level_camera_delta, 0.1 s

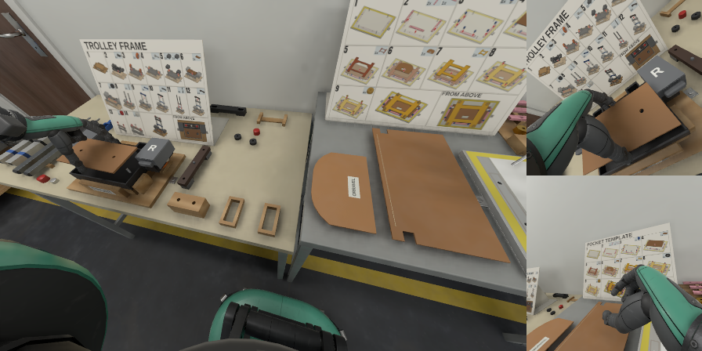R 404 200 196, -75 48 45, 24 -44 86, 17, tips 15 24 124, 15 69 126, 7 43 74, -10 40 66, -21 39 60. L -465 311 328, -1 100 2, -24 1 -97, 86, tips 14 3 126, 24 -98 126, 6 -98 126, -10 -43 56, -22 -42 51. Base. Head 14 40. Camera 1188, -5 80 60, 100 6 0

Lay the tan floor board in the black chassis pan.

R500500500500500500499t500500500i500500500m500500500r500500500l501500500 L499507500499499498485t501484502i499510501m500506500r500501500l501500501 B500500500
